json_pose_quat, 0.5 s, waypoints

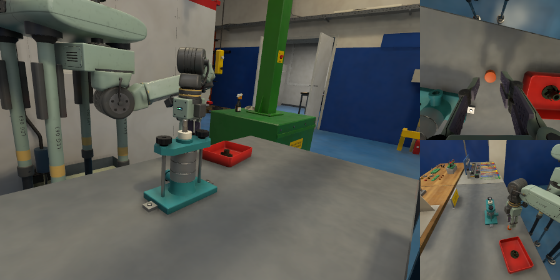R 539 -4 62, 0 0 -100, 5 100 0, 42. Base. Camera 899 -559 273, -44 86 -27, 88 47 7
{"arm": {"position": [0.539, -0.004, 0.062], "rotation": [0.002, -0.027, -1.000, 0.001], "gripper": 0.042}, "base": [0.000, 0.000, 0.000]}

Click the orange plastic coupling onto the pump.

{"arm": {"position": [0.540, -0.004, 0.021], "rotation": [0.002, -0.028, -1.000, 0.001]}}
